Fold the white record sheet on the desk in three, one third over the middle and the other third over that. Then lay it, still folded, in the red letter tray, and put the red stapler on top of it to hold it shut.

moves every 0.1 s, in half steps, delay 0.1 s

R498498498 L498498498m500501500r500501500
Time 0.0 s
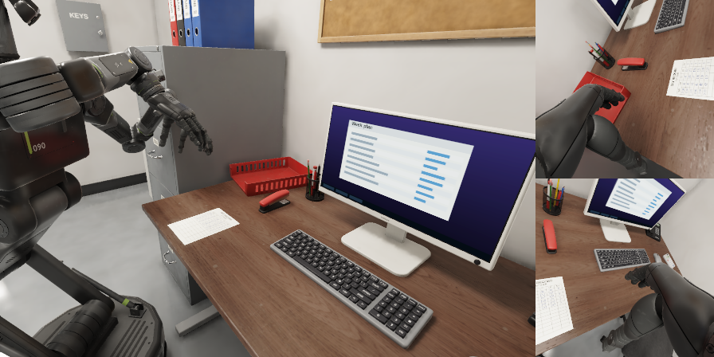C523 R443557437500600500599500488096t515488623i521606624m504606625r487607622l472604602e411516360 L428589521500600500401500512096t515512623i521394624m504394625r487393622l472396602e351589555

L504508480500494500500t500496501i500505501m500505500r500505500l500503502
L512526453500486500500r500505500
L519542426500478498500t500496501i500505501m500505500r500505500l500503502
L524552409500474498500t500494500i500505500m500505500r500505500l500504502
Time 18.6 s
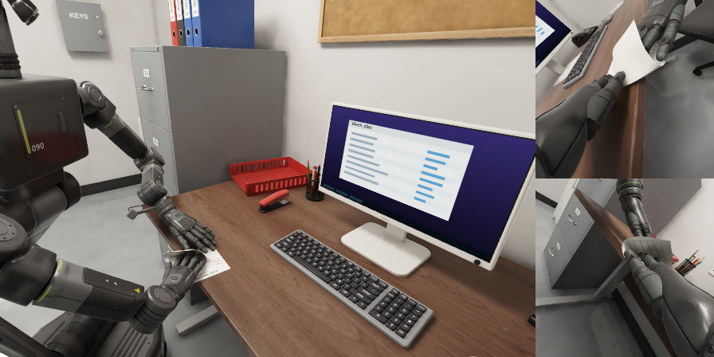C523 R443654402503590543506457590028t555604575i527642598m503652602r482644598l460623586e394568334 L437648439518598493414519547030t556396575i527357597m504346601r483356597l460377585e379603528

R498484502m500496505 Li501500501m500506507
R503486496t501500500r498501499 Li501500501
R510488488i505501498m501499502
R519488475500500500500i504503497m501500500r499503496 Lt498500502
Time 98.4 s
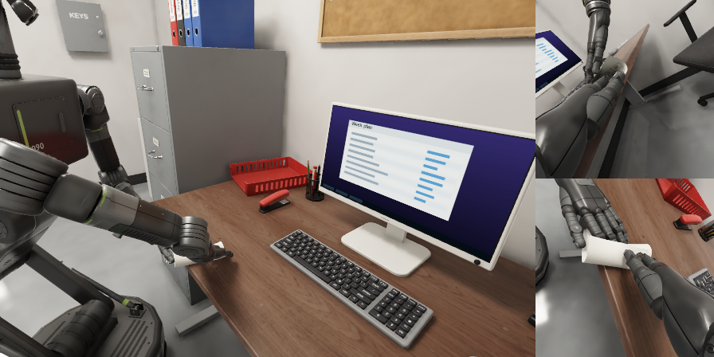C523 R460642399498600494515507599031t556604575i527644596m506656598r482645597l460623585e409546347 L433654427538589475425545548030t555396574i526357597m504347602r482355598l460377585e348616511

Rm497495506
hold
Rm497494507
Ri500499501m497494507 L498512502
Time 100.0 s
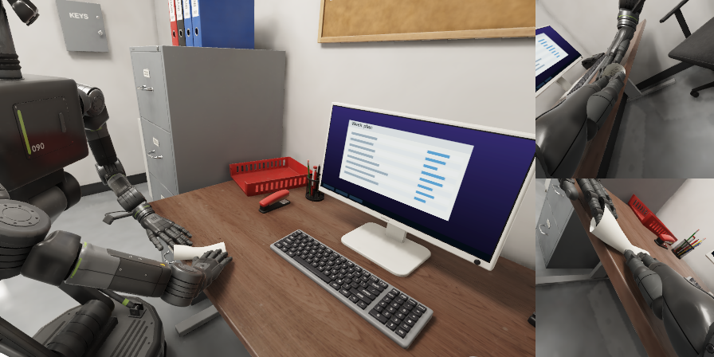C523 R461652403508594532514467594031t556604575i527645595m504655600r482645597l460623585e398571342 L421647437531593479422537550028t555396574i527358599m505349605r482357600l460377585e341612523

R500524500506502499500m497489512 L502448488510500514500m499498497r500497496
R500518498r501499501 L503462484508500512500r500498497e543506487
R500514498496502501500i501497504m497488512 Lr500500499e528504493
Lr500501501
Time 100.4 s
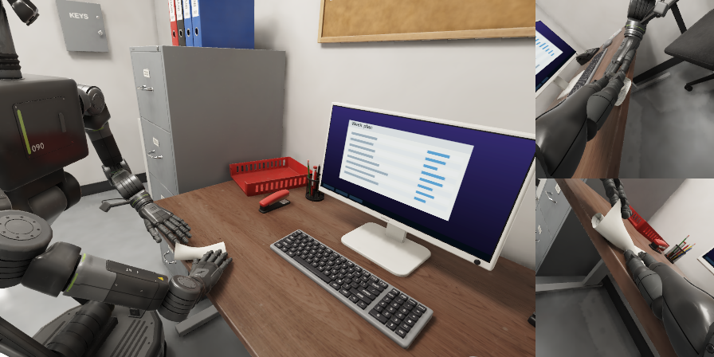C523 R461653404509592538513461591031t556604575i526645595m504655601r483645597l460623585e397575343 L421640435525596484419529552029t555396574i527357598m504347602r482354596l460377585e348613521

Ri501497504m497488512 Li500500499
Ri501496504m497488512
Ri501496504m497488512 L502496500i500499498
Ri501496505 L501484504505502507500
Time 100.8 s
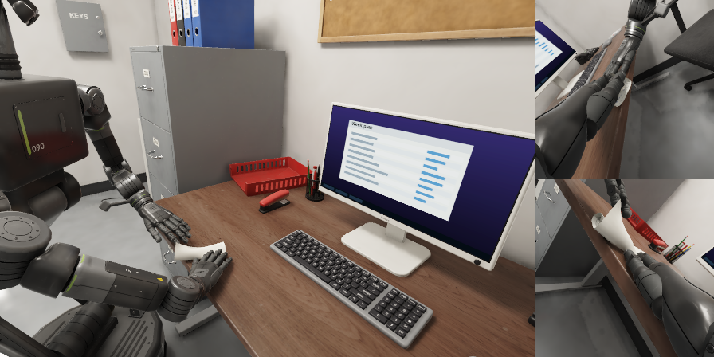C523 R461653404510592538514461591030t556604575i526644595m504654601r483645598l460623585e397575343 L421640435525596484419529552029t555396574i526358598m504347602r482355598l460377585e348613521

Rm497487512 L501468506508500514500
L506454499511500518500
Ri501496505 L512450488513500521500
Ri501496505 L523466476511502516500
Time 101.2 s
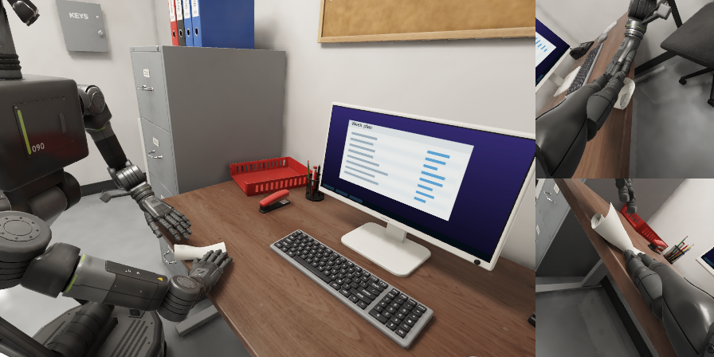C523 R461653404510592538514461591030t556604575i527644596m504653602r483645598l460623585e397575343 L421632435514599491417517553030t555396574i527356596m504347602r482355598l460378585e357614517

L528488466508500512500i500500501
Ri501496504 L526518468
Ri501497503m498488511 L520534477
Ri501496504 L512544500497500495500
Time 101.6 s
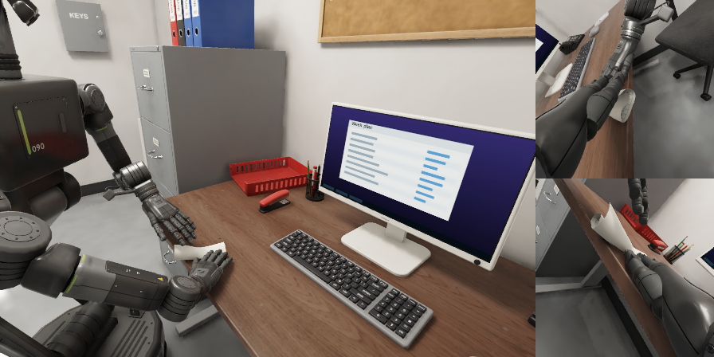C523 R461653404510592538513461591030t556604575i527644596m504653602r483645598l460623585e397575343 L426634429509599494416510554030t555396574i527356597m504347602r482355598l460377585e364615509

Ri501495505 L505548515492500490500
L502556523489500482500
L503564519486500477500
Ri501495505 L504566511484500477500
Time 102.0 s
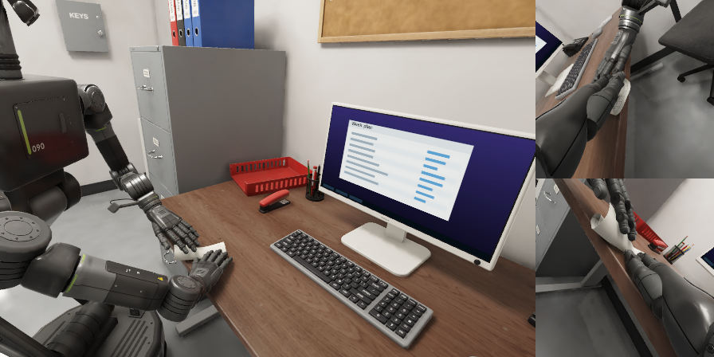C523 R461653404510592538514461591029t556604575i527644596m504653602r483645598l460623585e397575343 L427644432519597488418523553030t555396574i526356597m504346601r482355598l460377585e355615516

L505564505485500479500
Rr499500500 L504554499489500482500
L504548499492500486500m498503505
Ri501495506m498489512 L502536498m498504506
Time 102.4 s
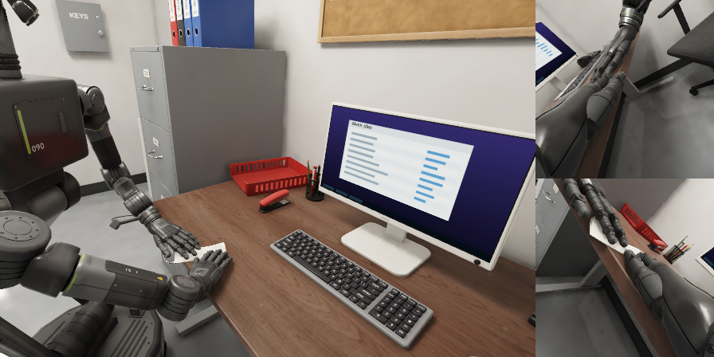C523 R461653404510592538514461591029t556604575i527643596m504653602r482645597l460623585e397575343 L428653432533592478423540550033t555396574i527355595m506343597r480352594l460377585e345615516

L500526500m498506508r503504504
L500520500503498507500i500503503m498508510r504504505
Ri500495506m498489511 Li500504504m497509510r504505506
Rm498489510 Li500505505m497509511r505505507
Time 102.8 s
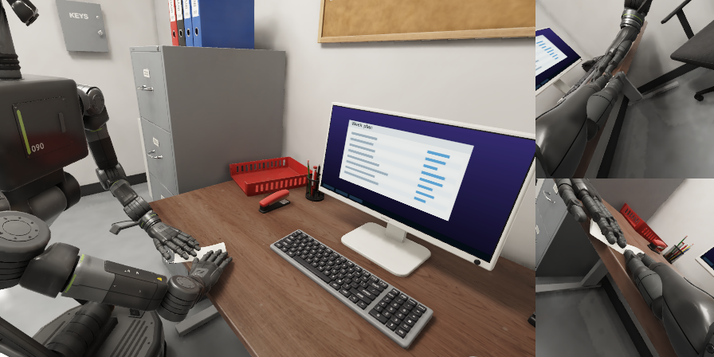C523 R461653404510592538514461591030t556604575i527644597m504653603r482645597l460623585e397575343 L429655431536590477424543549033t555396574i527354593m505343598r480353594l460377585e343615515

Li500505506m497509510r505506507
Ri500494505 Li500506506m497509510r506506507
Li500506507r506507508
R499508494489500502500 Li500506507m496510510
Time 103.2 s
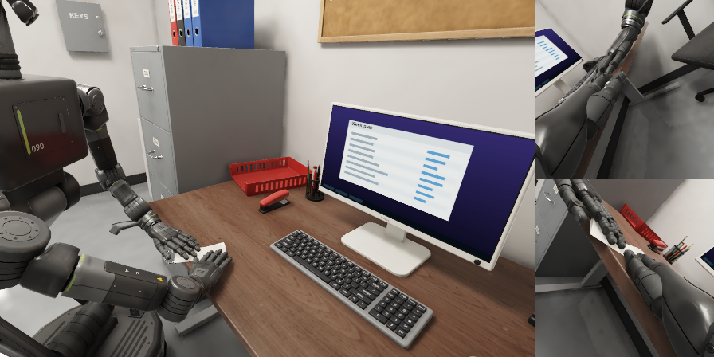C523 R461653404510592538514461591029t556604575i527643597m504653603r482645597l460623585e397575343 L429655431536590476424543549032t555396574i527355594m505345600r481354595l460377585e343615515

R499492494485500503500m499490510 Lr506507508
R499474492483500505500 Li500506507m496510510
R502462488483500505500 L495516503508500512500i500506507m496510510r506507508
R503452482484500507500i500501500m501494505 L495514503508500514500m496510510r506507508
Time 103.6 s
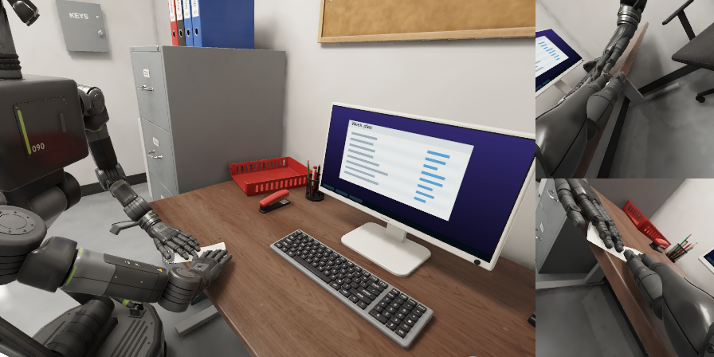C523 R460649403508594532514467593024t556604575i527638601m503648608r482645597l460623585e398571341 L429654431537590476425544549031t555396574i527356595m505346600r481354596l460377585e343615515

R504442478486500508500i500503497m501499501 L495512503509500516500i499506507m496510510
R501436470486500508500i500504496m501506494 L493512505509500516500m496510510r506507507
R495436460485502505500i500503496m501509491 L495514505509500516500i499506507
R488440451485506503500i500502498 L496516501508496514500
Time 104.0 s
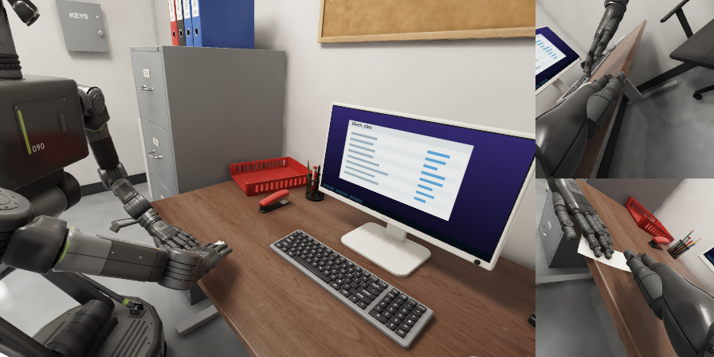C523 R460637397504598522516478596027t556604575i527642598m504649606r482645597l460623585e399555334 L428653432534592478423540550030t555396574i527356597m504346601r482355598l460377585e345615516

R484444444487510502500 L496518499508490514500m497510510
R480452442489512502500 L497518495508482512500
R479458437491512503500m500501499 L497520491508474512500e480512444
R479466435491512505500 L500520488506466511500i499505505e481512436
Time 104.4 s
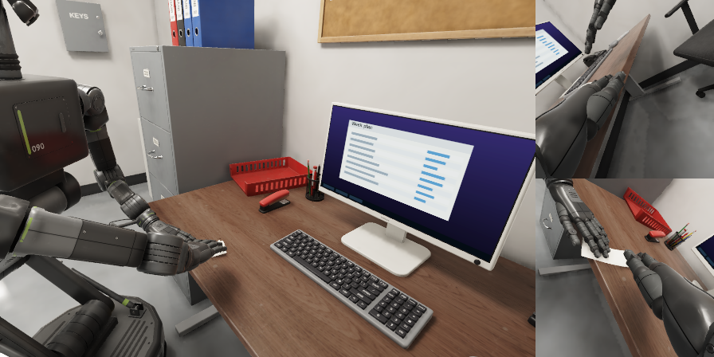C523 R456627385504599514523486596029t556604575i527643597m504653602r482645597l460623585e394543324 L428653430535592482419540543029t555396574i528357598m505347602r484356598l460377585e341617510

R477470435491512505500 L502520486506462513500m496509509r503505505e488510431
R477470433491512505500 L504520487506460513500m495509509e494508430
R474472430491512503500 L506520487506462513500i498505504e505506436
R474478428493512503500 L508520491504466513500e513506448
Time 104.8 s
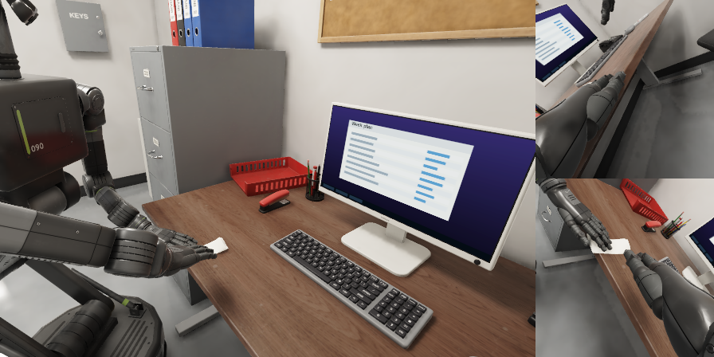C523 R452621373503600509531491595029t556604575i527643597m504653602r482645597l460623585e388537318 L429653427538592489412539526029t555396574i528357597m505347602r484356598l460377585e338618500

R471484426493514503500e442490459 L507520495504474513500i497505504r502504505e517504460
R477490435495512503500 L506516499504480513500i497504504m494509509r501504504e521504475
R488494465 L505504505i497505505e524502490
L505494507i497504505r501504504e524502500
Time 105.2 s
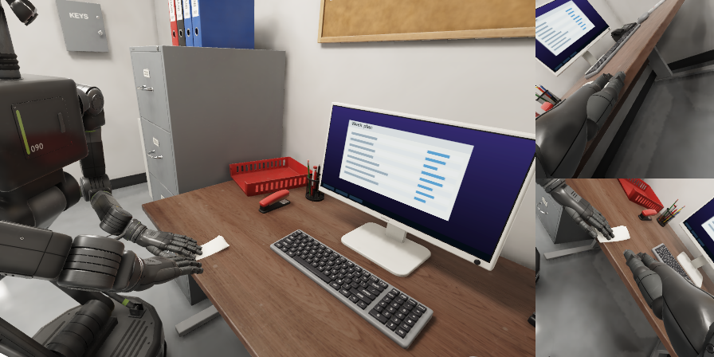C523 R446619358502600505539494592029t556604575i527643597m504653602r482645597l460623585e376534310 L429652425539592495409539513028t555396574i527358598m504348603r484357599l460377585e340619493

R504500503 L503486507501496514500i498503504m495508508e526502503
R502500502 L502480502500498514500i499501502e532502502
L504472499500498512500i501499500m498505505r500499500e542500503
L507468495500498510500i502497497m500503503r499497497e545500500
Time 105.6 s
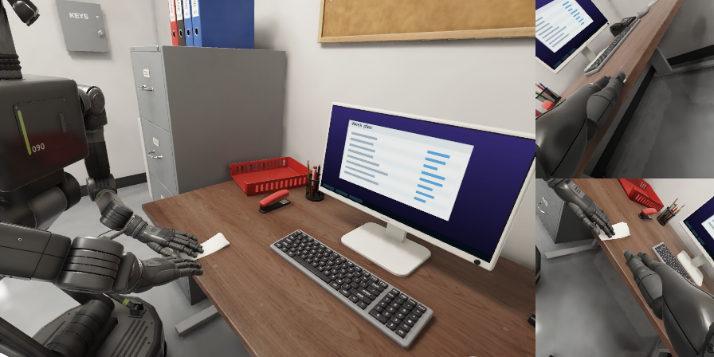C523 R446619359502600505539495592029t556604575i527643597m504653602r482645597l460623585e376534310 L430649425533594496407533512025t555396574i525360601m500353609r484359602l460377585e346619495

L508466491501498508500i502497496m501499499r498497496e534500490
L508466489501500508500m503494494r499500499
L508464487501500506500m504493493r499497496e526498480
L508462491501500506500i500499499e539498489
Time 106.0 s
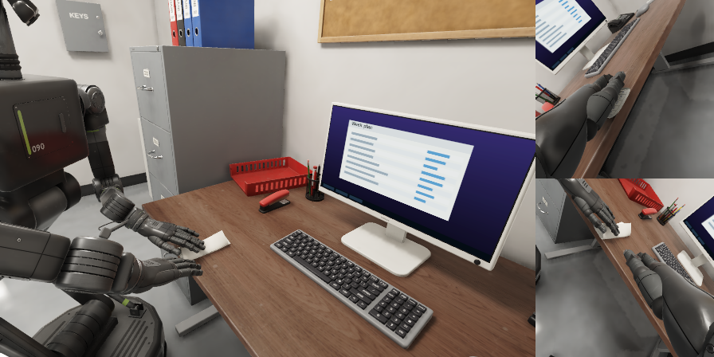C523 R446619358502600505539495592029t556604575i527643597m504653602r482645597l460623585e376534310 L431642423528596497405529512028t555396574i527357597m503349604r483359602l460377585e352619493

L503456492501500508500e542496491
L502450498500502510500e544496494
L499444504500508512500e552492507
L497442518502520513500e558490529
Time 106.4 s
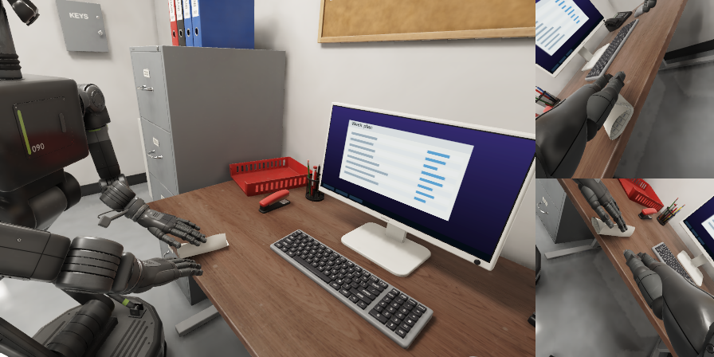C523 R446619358502600505539495592029t556604575i527643597m504653602r482645597l460623585e376534310 L432635422523597497404523513030t555396574i527356596m504347603r483358602l460377585e358618492

L497436530504532513500e572480553
L498446532502532511500e569478559
L498466520501520506500e546482539
L499490508
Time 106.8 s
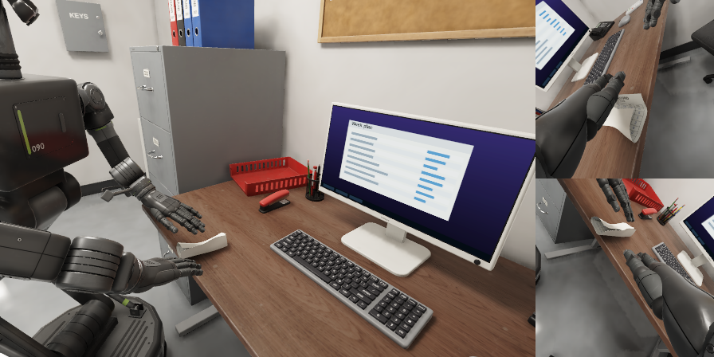C523 R446619359502600505539495592029t556604575i527643597m504653602r482645597l460623585e376533310 L431624427515599495406516531030t555396574i527356596m504347602r483358602l460377585e371615501

hold
hold
hold
hold
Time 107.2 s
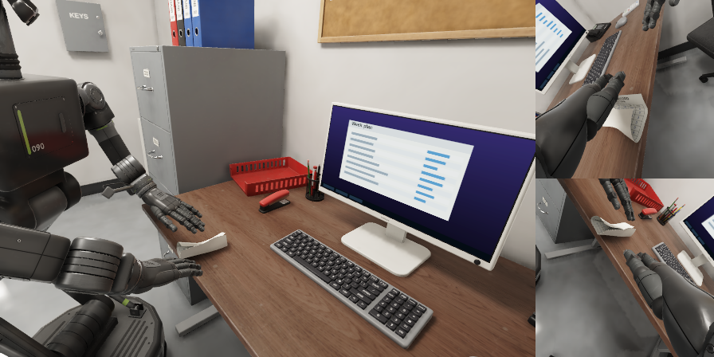C523 R446619358502600505539495592029t556604575i527643597m504653602r482645597l460623585e376534310 L431623427514599495407515532030t555396574i527356596m504347602r483358602l460377585e373614502

hold
R500496502 L497498504
hold
hold
hold
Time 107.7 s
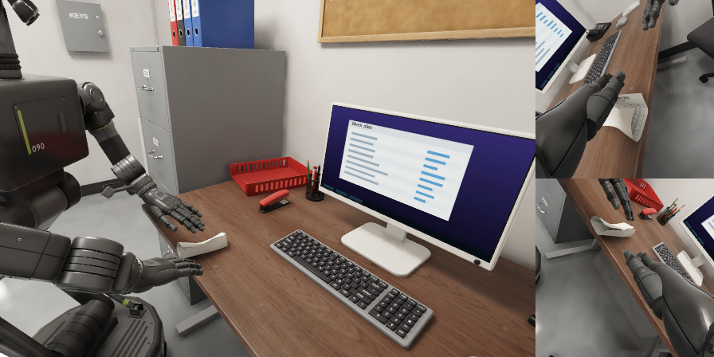C523 R446619358502600505539495592029t556604575i527643597m504653602r482645597l460623585e376533310 L431623427515599495407515532030t555396574i527356596m504347602r483358602l460377585e373614503

Lt503501501i500501502r499496496
Lt517515509i498508509m500505504
Lt522543527i497517517m500515513r501508507l501502503
Lt503571542i495531523m499530517r503518515l505508509
Lt462588541i496524516m499536516r504529519l509515514
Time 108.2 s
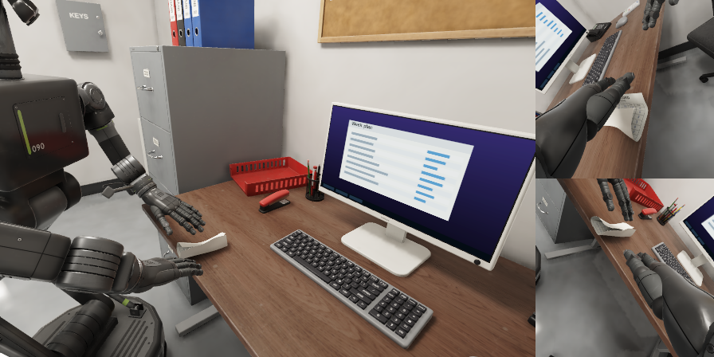C523 R446619358502600505539495592029t556604575i527643597m504653602r482645597l460623585e376533310 L431623427515599495407515532045t576423593i524369610m504358612r483361604l461379587e373614503

Lt441575522i498514508m500525509r504526514l510515513
Lt456540506i499509503m500516504r502517507l506510508
Lt481519497i500506502r501509503
Lt491508498
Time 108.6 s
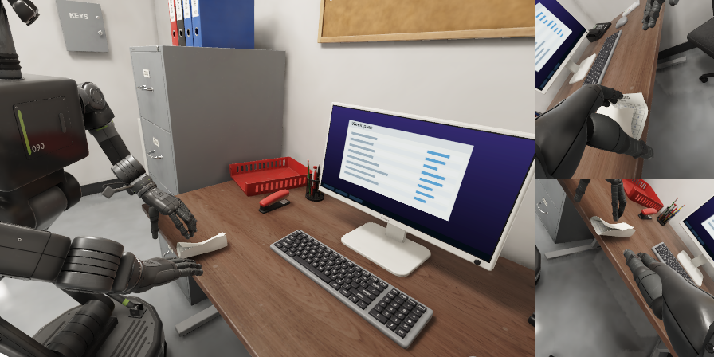C523 R446619358502600505539495592029t556604575i527643597m504653602r482645597l460623585e376533310 L431623427515599495407515532096t522506625i521393623m504391625r487391621l471395602e373614503

L502498502500502500500t494498500i500508502m500504500r500504501l501501501
L516496501502510502500t496489501i500513502m500509500r500509500l501505503
L531492499501520504500t498485501i500515501m500512500r500512500l501508505
L541488497503526505500t499488500i500512500m500512500r500511500
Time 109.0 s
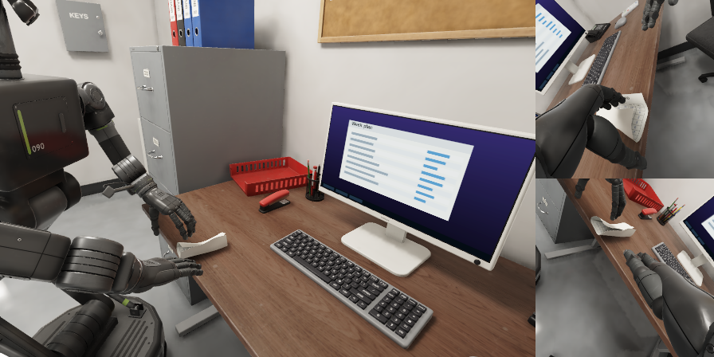C523 R446619358502600505539495592029t556604575i527643597m504653602r482645597l460623585e376534310 L432623427514599495407515534091t516505624i521402625m504397625r487397622l472398603e374614503

L543488496503528505500t500490500i500511500m500512500r500512500l501508503
L543488496503528505500t500489500i500512500m500512500r500512500l500510503
L543488498501528506500t500487500i500511500m500512500r500511500l500512501
L541488497501526506500t500489500i500506500m500512500r500512500l499509500
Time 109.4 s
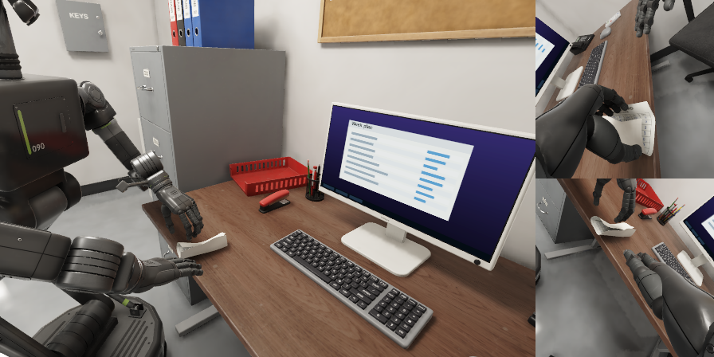C523 R447619358502600505539495592029t556604575i527643597m504653602r482645597l460623585e376533310 L441621426509600496416510553055t515488625i521420626m504416625r488415622l473414610e386608505

L541488497503526507500t500497500i500505500m500510500r500511500l499506499
L541488497503528505500t500498500i500504500m500505500r500505500
L539490499503528505500t500498499m501500500r500503500l500504500
L533494498501526504500t501487497i500507498m500502499
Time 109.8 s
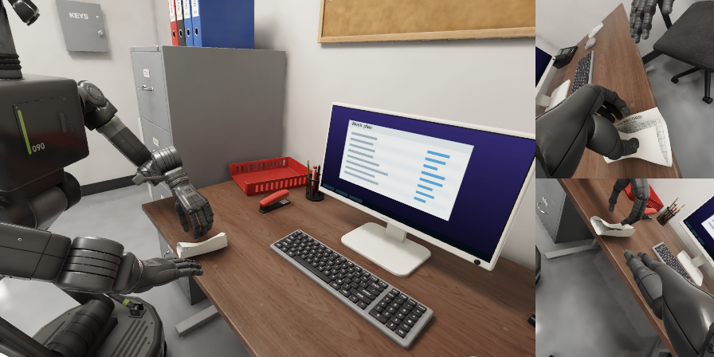C523 R447619358502600505539495592029t556604575i527643597m504653602r482645597l460623585e376533310 L449619425504600497427505568039t515481625i521427626m504426625r488426622l472422610e395602505

L529498497501526504500t500499500i500501500m500501500
L523504498502528502500t500494499i500503499m500503499
L518508499502528502500t499505501i500497501m500500501
L514512499502528502500t500504501
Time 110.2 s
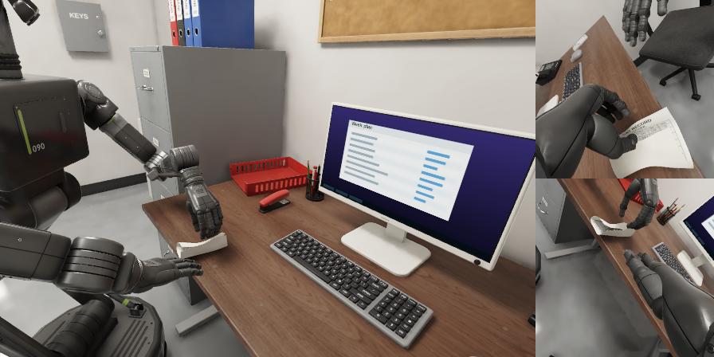C523 R446619358502600505539495592029t556604575i527643597m504653602r482645597l460623585e376533310 L455620424501600498441502581030t515474623i521431625m504428625r488427622l472425610e400598505

L514510499502526502500
L508506499
L502502502500506500500
hold
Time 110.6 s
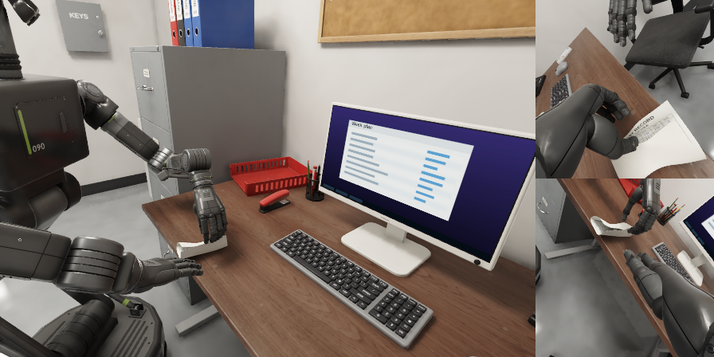C523 R447619358502600505539495592029t556604575i527643597m504653602r482645597l460623585e376533310 L457622424499600499453500588036t515479625i521428626m504427626r488427622l472425610e403596505

hold
hold
hold
L498514500
L498528500500500498500
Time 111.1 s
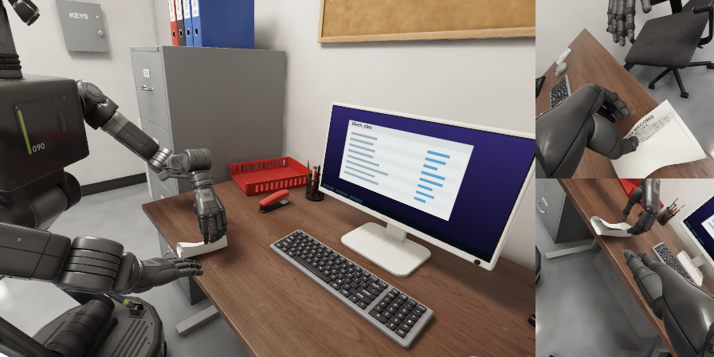C523 R446619358502600505539495592029t556604575i527643597m504653602r482645597l460623585e376533310 L457622424499600499453500589036t515479625i521428626m504427626r488427622l472425610e402596505

L496538499
L496536501
L498538502498500498500
L498534502
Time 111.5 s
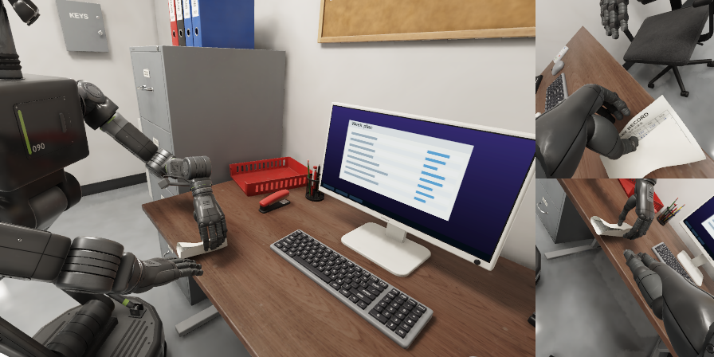C523 R446619358502600505539495592029t556604575i527643597m504653602r482645597l460623585e376533310 L457628423500600499454500589036t515479625i521428626m504427626r488427622l472425610e400598505

L498522502
hold
hold
hold
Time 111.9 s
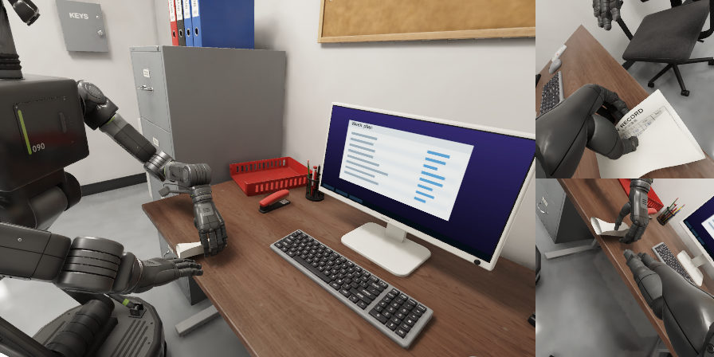C523 R446619358502600505539495592029t556604575i527643597m504653602r482645597l460623585e376533310 L457633423501600499454501589036t515479625i521428626m504427626r488427622l472425610e399600505

hold
hold
L498496500
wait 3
Lt500498500i500501500m500501500r500501500
Lt500494500i500506500m500506500r500506500l500504500
hold
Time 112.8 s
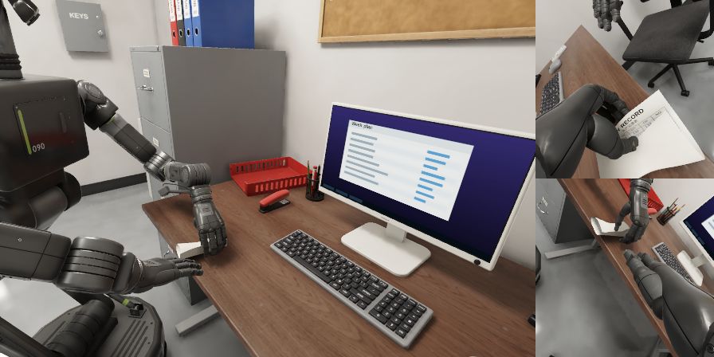C523 R446619358502600505539495592029t556604575i527643597m504653602r482645597l460623585e376533310 L457633423501600499454501589034t515478625i521429626m504428626r488428622l472425610e399600505

Lt500494500i500506500m500506500r500506500l500504500
Lt500495500i500506500m500506500r500506500l500505500
Lt500495500i500506500m500506500r500506500l500505500
Lt500495500i500506500m500506500r500506500l500505500
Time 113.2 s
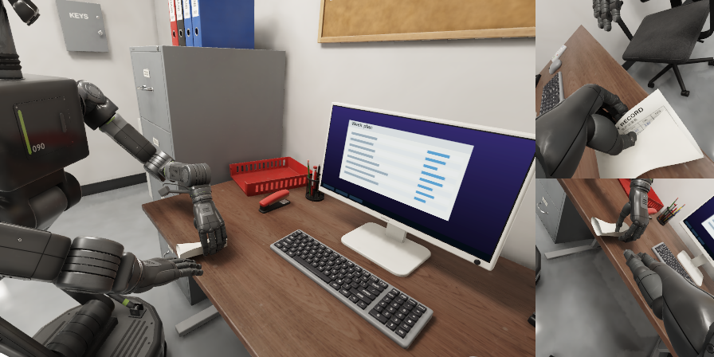C523 R446619358502600505539495592029t556604575i527643597m504653602r482645597l460623585e376533310 L457633423501600499454501589017t515470625i521438626m504437626r488437622l472432610e399600505

Lt500495500i500506500m500506500r500506500l500506500
Lt500495500i500506500m500506500r500506500l500506500
Lt500495500i500506500m500506500r500506500l501506500
Lt500495499i500507499m500506499r500506500l501506500
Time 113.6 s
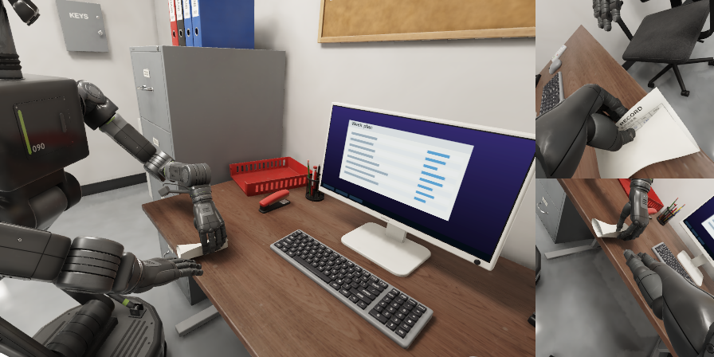C523 R446619358502600505539495592029t556604575i527643597m504653602r482645597l460623585e376533310 L457633423501600499454501589005t515464625i521445626m504444626r488444622l472439610e399600505

Lt500495500i500507499m500506500r500506500l500506500
Lt500495500i500506499m500506500r500506499l500506500
Lt500494499m500506499l500506499
Lt500493498m500503498l500506499
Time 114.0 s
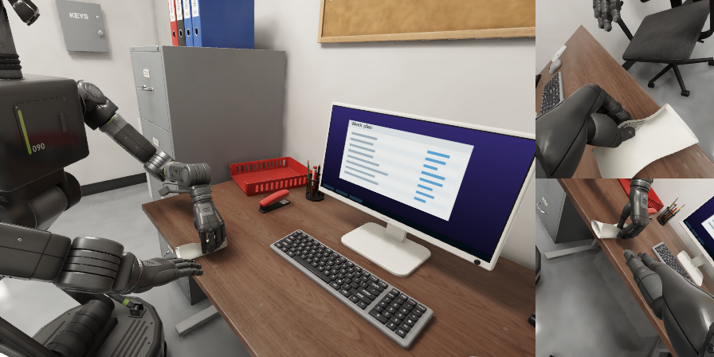C523 R446619358502600505539495592029t556604575i527643597m504653602r482645597l460623585e376533310 L457633423501600499454502589000t515463626i522449626m504450627r487452621l472447609e399599505

Lt500487496i499507497m500504497r500501500
Lt501483494i499509496m500505497
hold
Lt501482494m501505498
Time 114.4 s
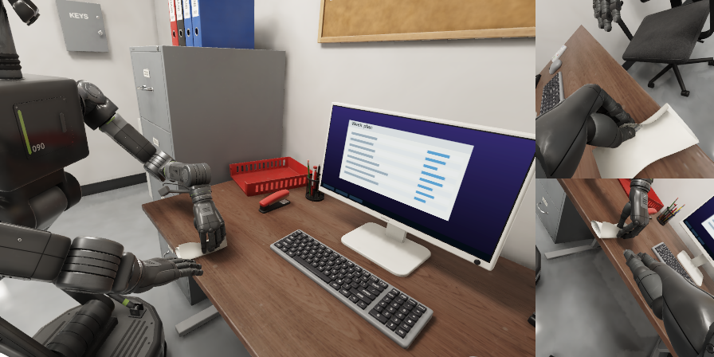C523 R446619358502600505539495592029t556604575i527643597m504653602r482645597l460623585e376533310 L457633423501600499454501589000t515464626i522450625m503450626r487452622l472451609e399600505

hold
hold
L500486502
L498470502
L500458502i498508497
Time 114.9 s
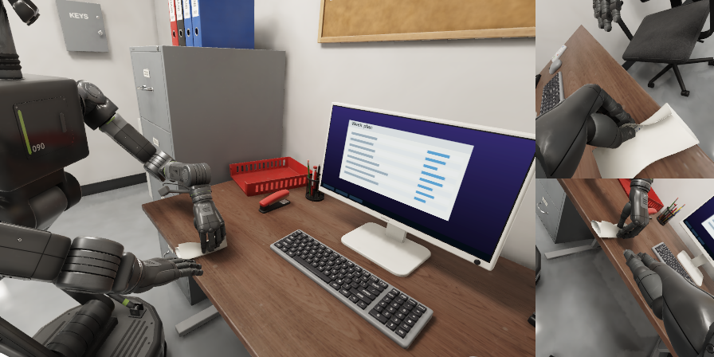C523 R446619358502600505539495592029t556604575i527643597m504653602r482645597l460623585e376534310 L457632423501600499454501589000t515464626i522450625m504450626r487452622l472451609e399599505

L498458502
L500460502
L500458502
L500460502
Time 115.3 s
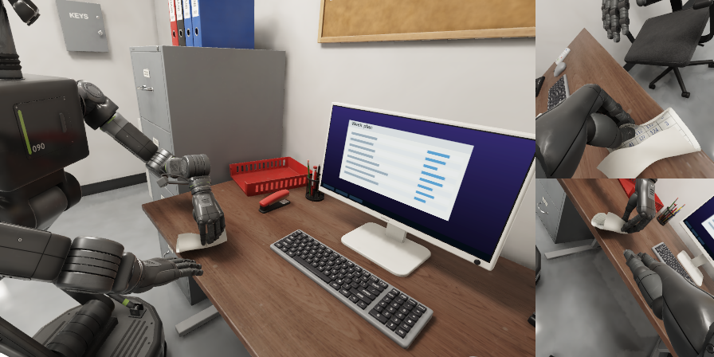C523 R446619358502600505539495592029t556604575i527643597m504653602r482645597l460623585e376533310 L457624423501600499454501589000t515464626i521450625m504450626r487452622l472451609e402597505

L498460502
L498460500
L498462500
L498476502
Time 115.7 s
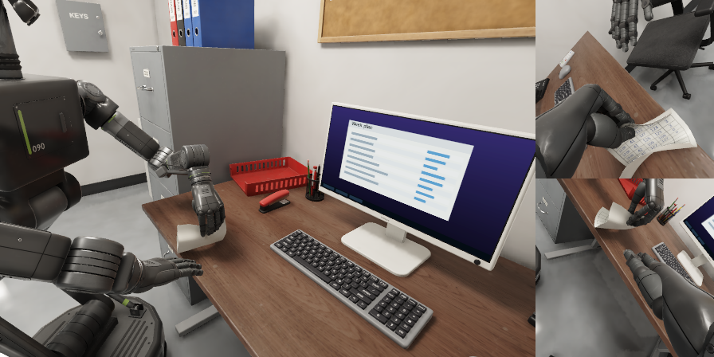C523 R446619358502600505539495592029t556604575i527643597m504653602r482645597l460623585e376533310 L457616423501600499453501588000t515464626i521450625m504450626r487452622l472451609e404595505

hold
hold
L500498502
hold
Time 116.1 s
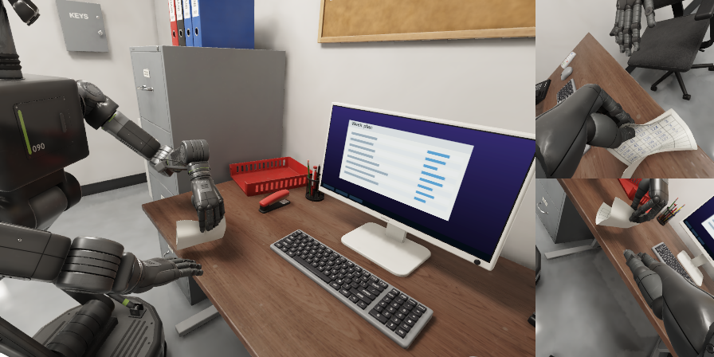C523 R446619358502600505539495592029t556604575i527643597m504653602r482645597l460623585e376533310 L457614423501600499454501589000t515464626i521450625m504450626r487452622l472451609e405594505

hold
hold
hold
hold
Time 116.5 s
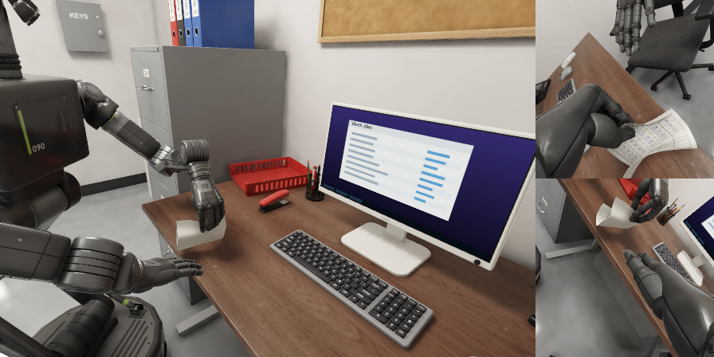C523 R446619358502600505539495592029t556604575i527643597m504653602r482645597l460623585e376533310 L457614423501600499453501589000t515464626i521450625m504450626r487452622l472451609e405594505

hold
hold
hold
hold
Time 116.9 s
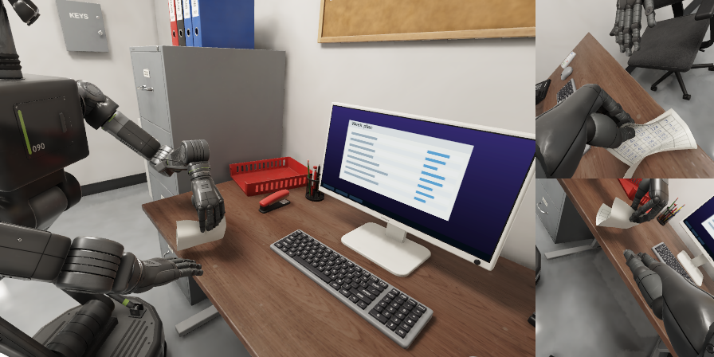C523 R446619358502600505539495592029t556604575i527643597m504653602r482645597l460623585e376533310 L457614423501600499453501589000t515464626i521450626m504450626r487452622l472451609e405594505

hold
hold
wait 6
L500496502
L507492505
